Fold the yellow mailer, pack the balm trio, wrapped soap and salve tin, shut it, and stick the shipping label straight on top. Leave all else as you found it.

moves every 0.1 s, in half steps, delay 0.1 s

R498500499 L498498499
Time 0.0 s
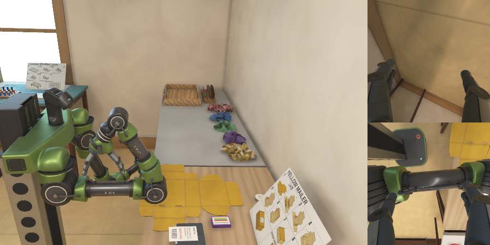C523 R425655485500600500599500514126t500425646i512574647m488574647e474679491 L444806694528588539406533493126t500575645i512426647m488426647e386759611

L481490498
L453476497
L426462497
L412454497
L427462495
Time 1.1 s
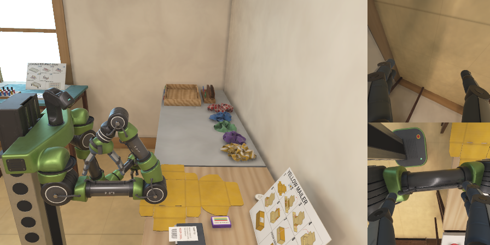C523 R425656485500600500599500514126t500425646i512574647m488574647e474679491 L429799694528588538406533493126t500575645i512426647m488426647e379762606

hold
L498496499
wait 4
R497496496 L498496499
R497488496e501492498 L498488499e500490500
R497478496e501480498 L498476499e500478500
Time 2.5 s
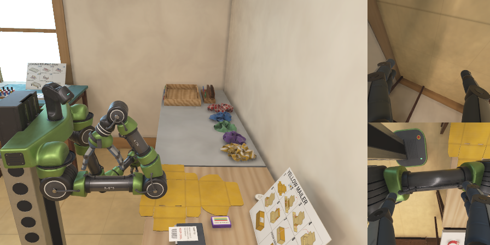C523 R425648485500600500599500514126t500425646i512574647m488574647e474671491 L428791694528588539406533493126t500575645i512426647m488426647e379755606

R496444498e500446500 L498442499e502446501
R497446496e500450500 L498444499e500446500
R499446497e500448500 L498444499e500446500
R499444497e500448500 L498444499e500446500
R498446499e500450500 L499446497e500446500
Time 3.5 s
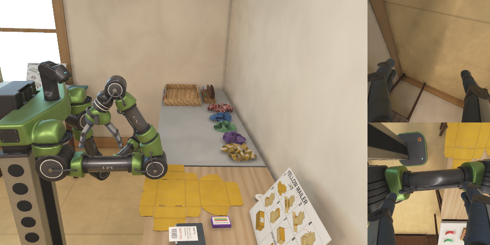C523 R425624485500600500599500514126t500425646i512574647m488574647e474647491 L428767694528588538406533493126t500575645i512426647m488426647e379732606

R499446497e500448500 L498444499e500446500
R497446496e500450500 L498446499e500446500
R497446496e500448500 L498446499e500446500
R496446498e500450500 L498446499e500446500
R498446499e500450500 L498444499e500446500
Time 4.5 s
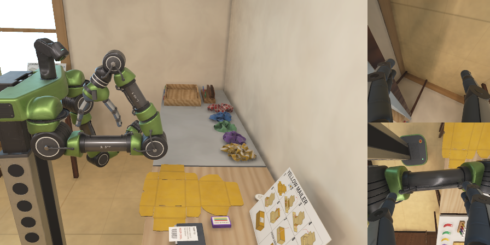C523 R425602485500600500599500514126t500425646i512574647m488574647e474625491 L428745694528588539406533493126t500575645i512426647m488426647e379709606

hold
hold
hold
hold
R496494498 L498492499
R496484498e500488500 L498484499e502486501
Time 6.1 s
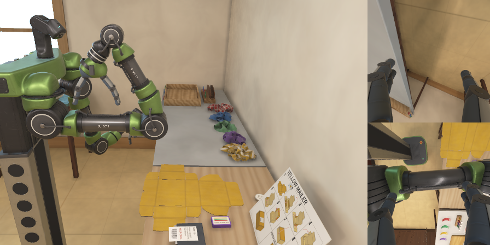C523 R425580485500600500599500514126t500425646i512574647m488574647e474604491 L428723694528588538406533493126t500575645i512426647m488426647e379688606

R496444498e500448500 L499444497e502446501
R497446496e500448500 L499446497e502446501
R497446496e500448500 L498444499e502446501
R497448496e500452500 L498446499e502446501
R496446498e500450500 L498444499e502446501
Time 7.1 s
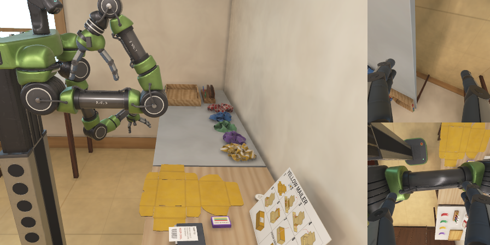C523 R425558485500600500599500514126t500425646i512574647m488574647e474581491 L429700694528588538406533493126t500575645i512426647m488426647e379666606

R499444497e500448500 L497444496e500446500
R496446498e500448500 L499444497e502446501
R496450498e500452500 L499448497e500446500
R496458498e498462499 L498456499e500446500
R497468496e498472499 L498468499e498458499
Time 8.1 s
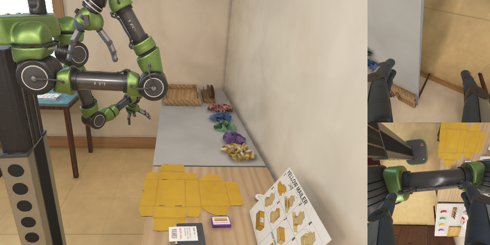C523 R425543484500600500599500514126t500425646i512574647m488574647e474566491 L428686694528588538406533493126t500575645i512426647m488426647e379649606

R496498498 B503512492
B506526483
B508538475
B510543471
B509541473
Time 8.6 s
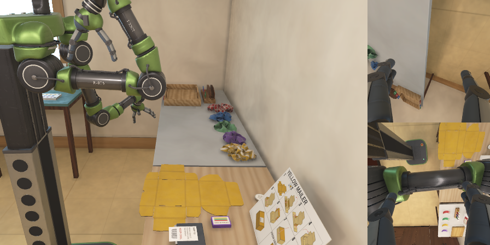C523 R423543491500600500600500508126t500425646i512574647m488574647e473566495 L439685700530588537406533499126t500575645i512426647m488426647e383649614

B507532480
L498492490 B504517489
hold
hold
hold
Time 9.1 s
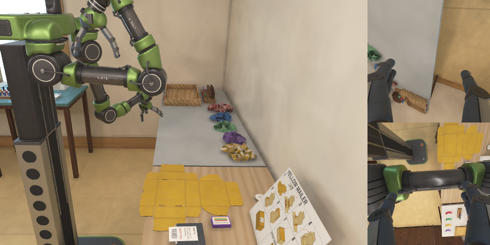C523 R423543502500600500600500503126t500425646i512574647m488574647e472566500 L449686709532588535406533503126t500575645i512426647m488426647e389649626

hold
hold
hold
hold
hold
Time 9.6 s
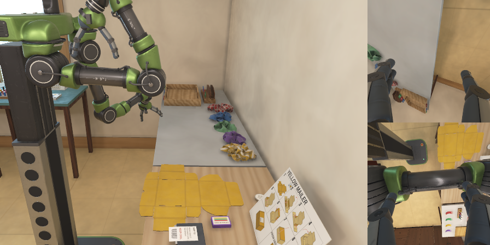C523 R423542502500600500600500503126t500425646i512574647m488574647e472566501 L448686709532588535406533503126t500575645i512426647m488426647e390649626

hold
hold
hold
hold
hold
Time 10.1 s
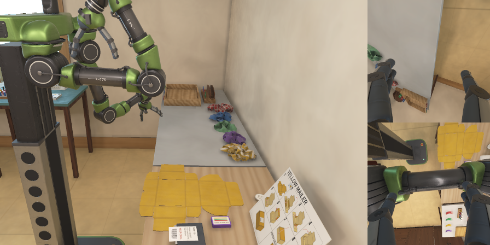C523 R422543500500600500600500503126t500425646i512574647m488574647e472566501 L448685708532588535406533503126t500575645i512426647m488426647e389649626

Lt500503499i500497499m500497499
Lt500511494i500489494m500489494
Lt500520488i500479488m500479488
Lt500523483i500476484m500476484
Lt500518486i500481486m500481486
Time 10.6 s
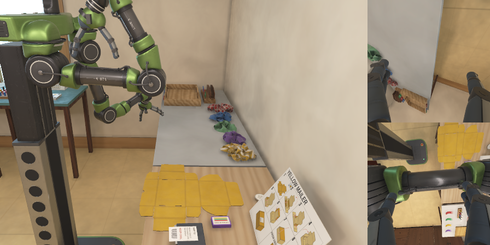C523 R422543501500600500600500503126t500425646i512574647m488574647e472566501 L448685708532588535406533503126t500589638i512412639m488412639e389649626

Li500490492m500490492
hold
Li500498499m500498499
hold
Rt500497499i500503499m500503499
Rt500489494i500511494m500511494
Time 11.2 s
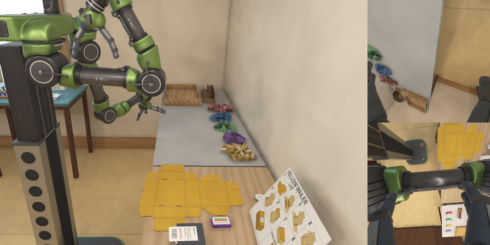C523 R422543501500600500600500503126t500425646i512574647m488574647e472566501 L448685708532588535406533503126t500601628i512397628m488397628e389649626

Rt500480488i500521488m500521488
Rt500476483i500524484m500524484
Rt500482486i500519486m500519486
hold
Ri500505496m500505496
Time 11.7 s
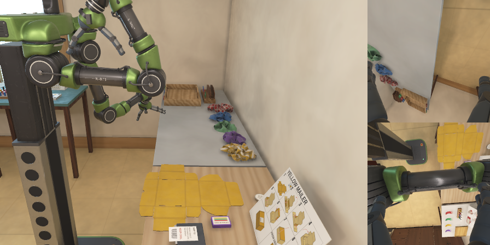C523 R423543501500600500600500503126t500408635i512597632m488597632e472566501 L448685708532588535406533503126t500601628i512397629m488397629e389649626

Rt500490492
hold
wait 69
R505488498500500518500 L506500487499502497500
R518480500500498536500 L516504477498504495500
R532474502501498549500 L524506469498504495500
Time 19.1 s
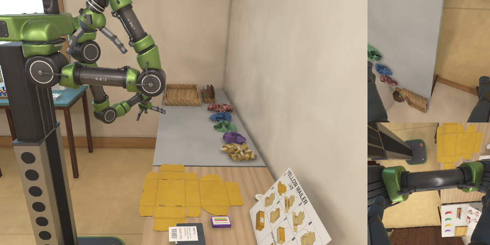C523 R423542501499600500600501503126t500406634i512602629m488602629e472566501 L449685708532588535406533503126t500601628i512397629m488397629e389649626

R541474502501496554500 L527506467498504495500
R546478502499498553500 L527506467498504495500
R547482503499498553500 L526506466497506492500
R547486505500498551500 L525504468497506492500
R548490506500498551500 L523504467497506492500
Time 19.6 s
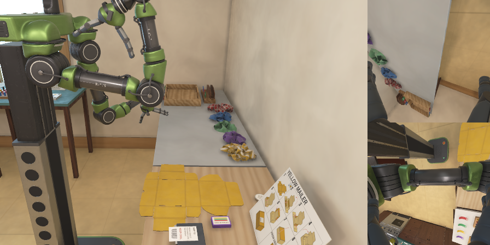C523 R431537501463593499593537504126t500399628i512602629m488602629e470578502 L454687701537587533407537506126t500601628i512397629m488397629e389650623

R551496505500498551500 L526504466496504494500
R554500504500496551500 L526506466496504494500
R556506505500496551500 L527506467496504494500
R556510505500498551500 L526506466496504494500
R554514504499498553500 L526506466496504494500
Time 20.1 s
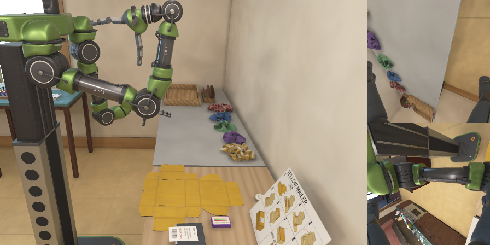C523 R441536503431572498572569506126t500399628i512602629m488602629e467590504 L460688694542586529409542508126t500601628i512397629m488397629e388650621

R552518503500498551500 L526504466496504494500
R551522505500498551500 L525504468495502496500
R551526505500498551500 L525504468494502495500
R551530505499496553500 L526506466494502495500
R549532504497496552500 L526506466494502495500
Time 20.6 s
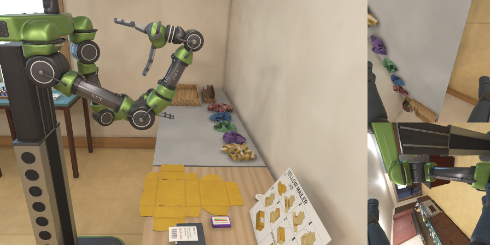C523 R453539504409541496541591506126t500399628i512602629m488602629e461602504 L466690687546585526411545508126t500601628i512397629m488397629e388650620

R547534505498496550500 L526506466494502495500
R543538503498498550500 L525504468494502495500
R541540502500498551500 L525504468494502495500
R541542502499498553500 L527504467494502495500
R539544501500498551500 L527504467494502495500
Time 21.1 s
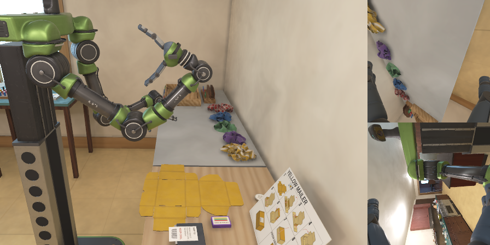C523 R463546505400504494504600506126t500399628i512602629m488602629e452615505 L472691680549584522413549508126t500601628i512397629m488397629e389650619

R539544501499498553500 L527504467494502495500
R538546500500498551500 L526504466494502495500
R538546500499496553500 L525504468494500495500
R536548500498496550500 L526504466494500495500
R536548500497496552500 L526504466494500495500
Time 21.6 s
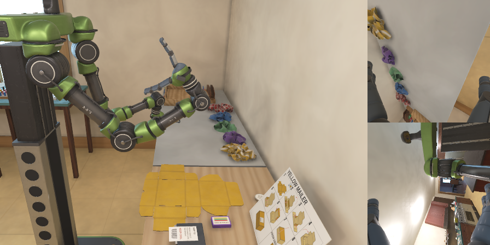C523 R472554506406467492466594505126t500399628i512602629m488602629e441627505 L478692673552583517415552506126t500601628i512397629m488397629e390650619

R534550499497498552500 L526504466492502494500
R534552499499498553500 L526504466492502494500
R534552499500498551500 L525504468494502495500
R534552499500498551500 L525504468494502495500
R535552497499498553500 L525504468494502495500
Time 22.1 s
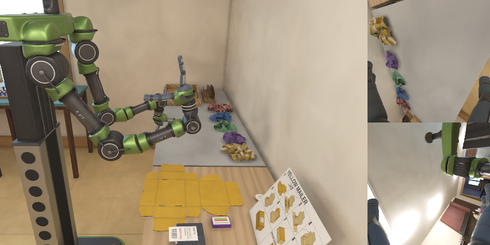C523 R481564506425434491434575502126t500399628i512602629m488602629e428637504 L484694666556582513417556504126t500601628i512397629m488397629e391650619

R535554497499496553500 L527504467494502495500
R535556497497496552500 L527504467494500495500
R537558498497496552500 L526504466494500495500
R538558496497498552500 L526504466494502495500
R539560497499498553500 L525504468494502495500
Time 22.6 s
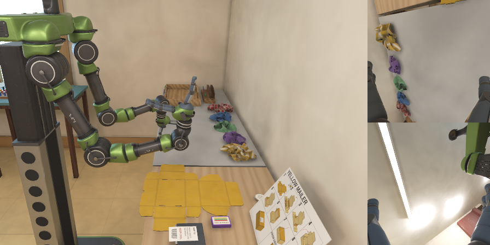C523 R490575506455411491411545500126t500399628i512602629m488602629e413645503 L490695659559581509419559502126t500601628i512397629m488397629e393649619

R539562497499498553500 L527502467495502493500
R539566497499496553500 L526502466495502493500
R539568497497496552500 L526504466495502493500
R541570498497496552500 L526504466494504495500
R541572498497496552500 L526504466495504496500
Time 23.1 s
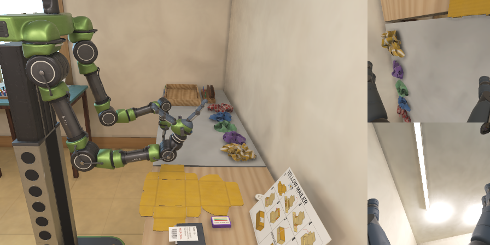C523 R500588505492401492400508497126t500399628i512602629m488602629e400649502 L496696652562578505422562500126t500601628i512397629m488397629e395649618

R543574499497496552500 L525504468496504494500
R543578499497496552500 L526504466496504494500
R543580499497496552500 L525504468495504493500
R541584498497496552500 L525504468496502494500
R540586500497496552500 L527504467496502494500
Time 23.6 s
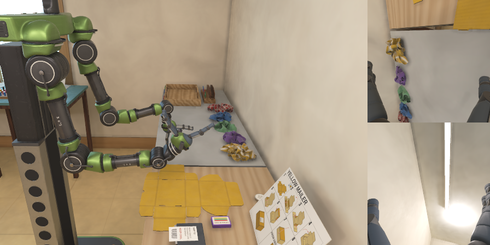C523 R510604505529405494405471495126t500399628i512602629m488602629e390651501 L502697645565576501424565501126t500601628i512397629m488397629e397649618

R540590500497496552500 L526504466496504494500
R540592500496496554500 L526504466495504493500
R539596501496494554500 L525504468495504493500
R539598501497494552500 L525504468496504494500
R538600500497494552500 L525502468496504494500
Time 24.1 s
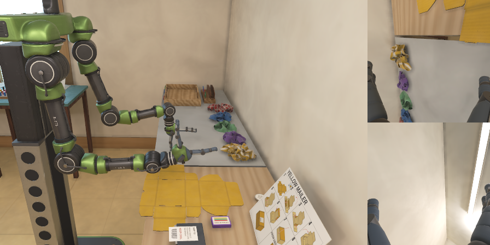C523 R520624505563422498422437494126t500399628i512602629m488602629e385651500 L508698638568573497427568500126t500601628i512397629m488397629e399648617

R536602500497496552500 L526504466496504494500
R534602499496496554500 L526504466496502494500
R530604497496494554500 L526504466496502494500
R529604496497494552500 L526504466495502493500
R526604497499494553500 L526504466495504493500
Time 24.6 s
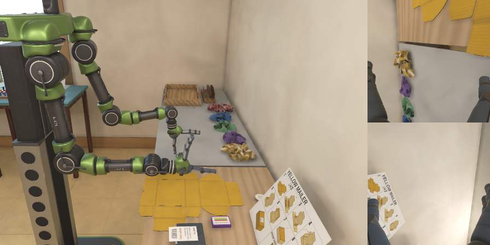C523 R529647505587451502451413493126t500399628i512602629m488602629e385651500 L514699631571570494430572500126t500601628i512397629m488397629e402647616

R523602498499494553500 L525504468496504494500
R520600496499494553500 L525504468496504494500
R514598494497494552500 L526504466496502494500
R512594493497494552500 L526504466495502493500
R508590493499492553500 L526504466495502493500
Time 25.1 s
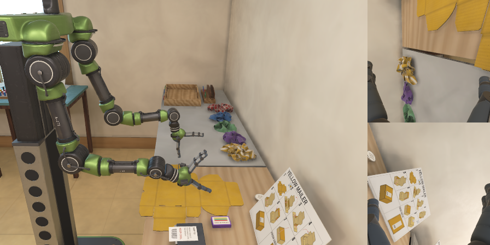C523 R534669505599487507487401493126t500399628i512602629m488602629e391651500 L520701624574566490433575499126t500601628i512397629m488397629e405647615

R504586491499492553500 L523504467494502495500
R499582488501494554500 L525502468495502496500
R495576487499494553500 L525504468495502496500
R491570487501494554500 L526504466496502494500
R486564487501492554500 L524504465495502493500
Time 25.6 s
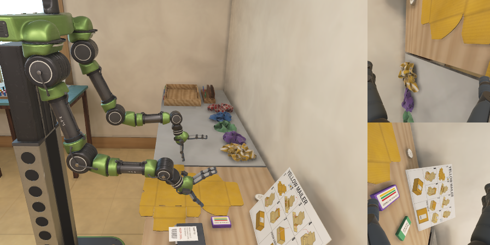C523 R535689503596524512525403494126t500399628i512602629m488602629e400649499 L526702617577563487436577497126t500601628i512397629m488397629e408645614

R482556487501492552500 L525502468495502493500
R480548486502494550500 L522502468494502495500
R483532489502496537500 L516502477
hold
hold
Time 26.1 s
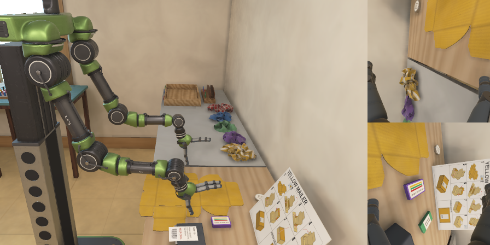C523 R532702500581556517558418495126t500399628i512602629m488602629e411646497 L531703610579559483439579495126t500601628i512397629m488397629e412644613

hold
hold
hold
hold
R498522495 L498522499
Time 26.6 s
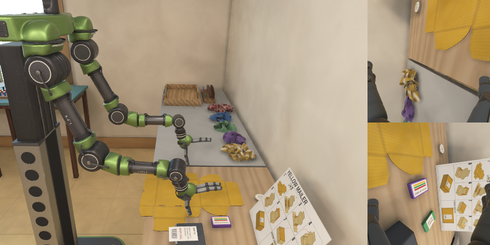C523 R531702500579559517560420495126t500399628i512602629m488602629e412645497 L531703610579559483440579495126t500601628i512397629m488397629e412644613

R497544492498500499500 L497544496
R495552493 L495552497
R493542496 L493542496
R492524498 L492524498
R494510499
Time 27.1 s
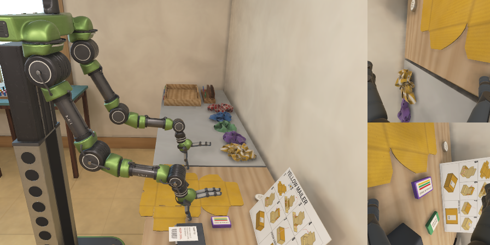C523 R531710499579559517560420495126t500399628i512602629m488602629e413645497 L531710609579559483440579495126t500601628i512397629m488397629e413643613

hold
Rt500497498 Lt500503498
Rt500496497 Lt500504497
hold
R481504506500498500500t500496496 L484508506502500505500t500504496
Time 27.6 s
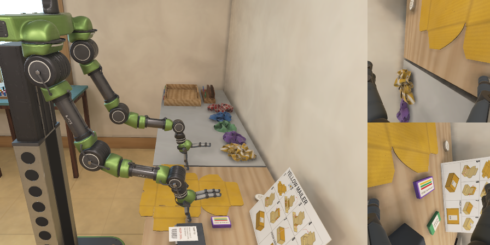C523 R531710499579559517560420495126t500399629i512602629m488602629e414644497 L531711609579559483439579495126t500601629i512397629m488397629e414643613

R455502518t500496496 L462514515504498515500t500504496
R432502529501496498500 L442520523505496527500t500505495
R422500533t500495496 L431524528507496532500
R427500527500496496500t500496496 L435522524507498530500t500505495
R438500517 L448518515506498525500
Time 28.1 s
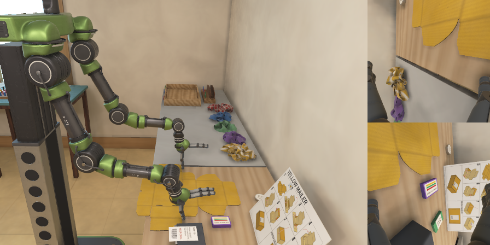C523 R523710502579559518561421496126t500397627i512602629m488602629e405648498 L524713612571569486430571496126t500602627i512397629m488397629e412644613

R458500508500498496500 L466512506505500518500t500504496
L481506502
R488500501 L491502500
hold
hold
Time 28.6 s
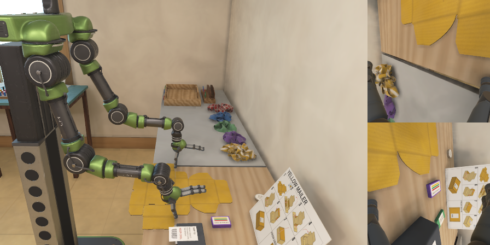C523 R515710504580558519559419497126t500397627i512602629m488602629e396650499 L517716614562578488421562497126t500604626i512397629m488397629e412644614

Lt500503497
hold
R496502500
R511494501 L497484496498496499500t500491507i500510506m500510506
R539482501 L495458487497492501500t500486510i500514508m500514508
R551472500504496497500 L477448469495484506500
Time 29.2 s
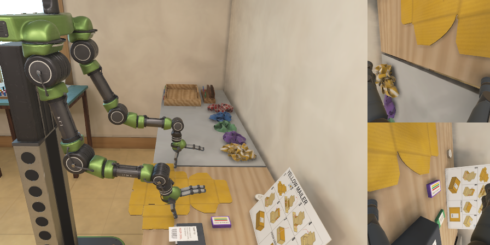C523 R515710504579558519559419497126t500397627i512602629m488602629e396650499 L517716614562578488421562497126t500603627i512399630m488399630e411644613

R538474499510488494500t500499499 L448462448490476511500t500489507i500510506m500510506
R513484495518482491500t500500499 L419486429486468515500t500490507i500512508m500512508
R498488495520478490500t500501500 L403498421485462517500t500488508i500511508m500511508
R492490494521476488500t500499500 L398502417485460517500t500489507i500511507m500511507
R494490495520476487500 L397504419485460517500t500488505i500512504m500512504
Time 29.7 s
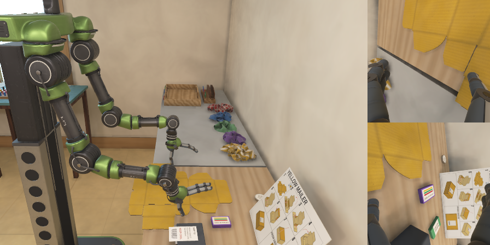C523 R522706504580553530556417495126t500400629i512602629m488602629e402648497 L506710603557582494419555478126t500584640i512418642m488418642e401648610

R496492494520476487500 L400506418483460516500t500488503i500513503m500513503
R498494495520476490500 L399506420483460516500t500490501i500510501m500510501
R498494495520474490500 L401506421483460516500
R495492496520474490500 L399506420482460518500t500499500i500501500m500501500
R495492497521476488500 L399506420482460518500t500492502i500506501m500506501
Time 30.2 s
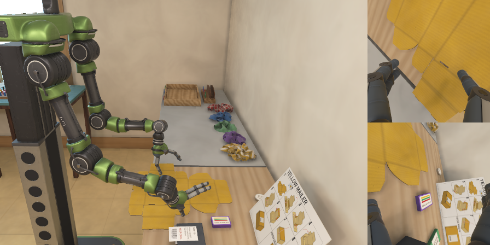C523 R521705504576540551550414492126t500397627i512602629m488602629e406647493 L484711586548588500424541449116t500567645i512434647m488434647e386651609

R495490496521476488500 L399504420482460518500t500499500i500501500m500501500
R495492496520476490500 L399504420483460516500t500492501i500506501m500506501
R495492496520476490500 L399506420483460516500t500502499i500499499m500499499
R495492496519476489500 L421526433486468515500
R495492497519476489500 L463562457490480511500
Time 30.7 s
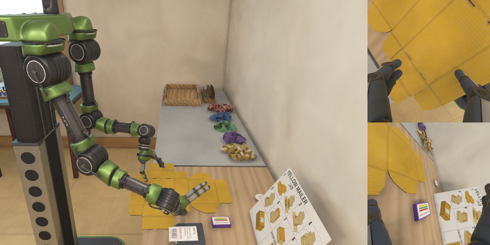C523 R521703503568525569545412488126t500397627i512602629m488602629e413644488 L463712569536593502439526425106t500562646i512439647m488439647e373651611

R496494498516480490500 L498578481495490506500
R498496499 L512568497i500499500m500499500
R498498499505494498500 L513548500
R497496501 L508534502
R492494516 L505526503
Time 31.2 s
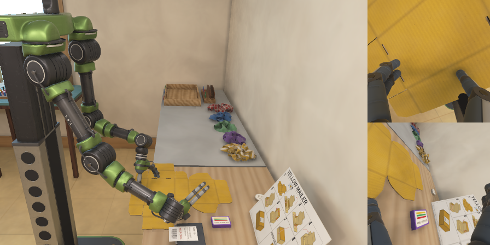C523 R520702503560514579542411484126t500397627i512602629m488602629e421639484 L460724563531595502445519418112t500566645i512436646m488436646e374651611

R488492543 Lt500499500
R483478558499500502500
R480454555497502501500
R477438547495506497500
R474430545490510493500 Lt500498501
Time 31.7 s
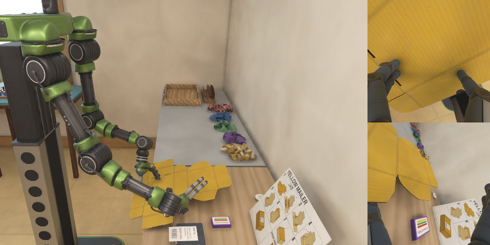C523 R518699510560515579543411484126t500397627i512602629m488602629e415643488 L461727563531595501445519418113t500566645i512436646m488435646e376651610

R471434555489514490500t500501500 Lm500501501
R471440564486516489500
R476452573486518489500 Lt500498501m500502501
R479466579487516489500t500500499 L501504503501500498500
R487484582491514491500 Lt500497501
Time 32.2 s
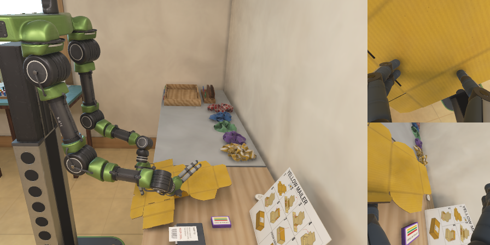C523 R513686521568519571536407490126t500398628i512602629m488602629e397649496 L461727563531595501445519418113t500566645i512436646m488435647e376651610

R495504584494508495500
R503526577t500496496
R508546566t500495495
R509554549t500494495 Lt500496501
R509546531t500493494 Lm500502500
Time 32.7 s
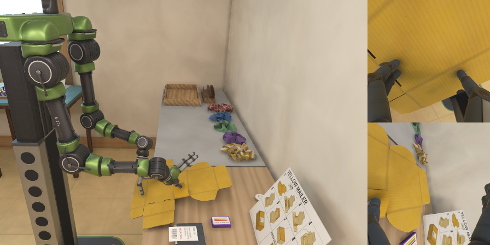C523 R512688537573520566532406493126t500401630i512602629m488602629e392650500 L461727564531595501445518418113t500566645i512436646m488436647e376651610

R499512506501500498500t500492493
R484462479502498496500 Lm500500499
R470424456504496495500 Lt500495501m500499500
R465404443506494496500t500495495
R467420426511490501500t500497497
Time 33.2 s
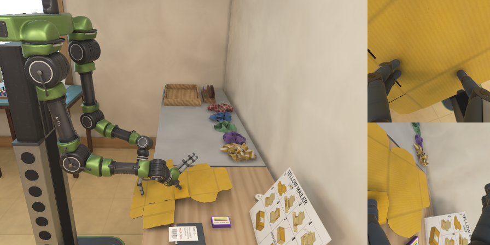C523 R512687538573518567531405492126t500397627i512602629m488602629e391651500 L461727564530595500445518418113t500566645i512436646m488437646e376651610

R473452405517484506500t500499500
R477486387520478510500t500501500
R480508377520478510500t500501501
R480524377516482508500t500501501 Lt500495502
R479540379
